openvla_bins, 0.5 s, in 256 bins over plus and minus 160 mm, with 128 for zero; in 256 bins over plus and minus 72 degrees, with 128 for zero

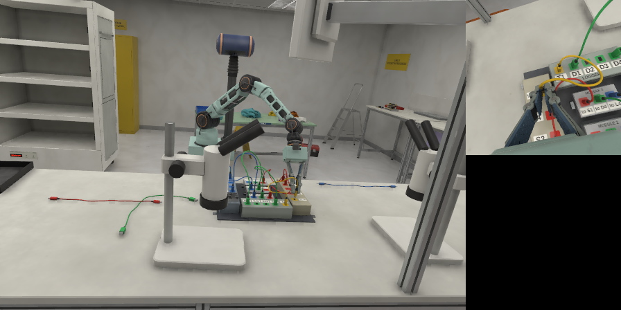R 267 145 1262, -3 97 -25, -99 -6 -11, 8. Base. Camera 606, 8 -95 -31

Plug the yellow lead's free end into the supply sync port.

127 135 131 126 128 129 0 128 128 128
